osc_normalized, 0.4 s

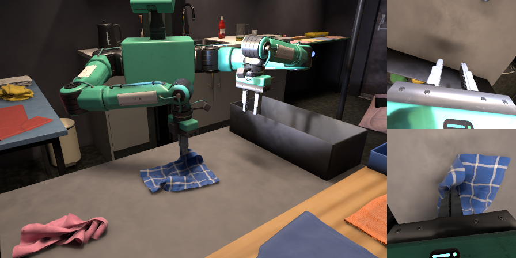R 582 73 76, -1 1 -100, 85 53 -1, 2. L 544 314 199, 0 -1 -100, -80 -61 0, 34. Base. Camera 1457 23 534, -91 9 -40, 10 99 -2

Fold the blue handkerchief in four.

[-0.101, -0.007, 0.035, 0.001, 0.004, -0.389, 0.98, 0.145, -0.079, -0.082, -0.001, 0.010, 0.290, 0.38, 0.000, 0.000, 0.000]
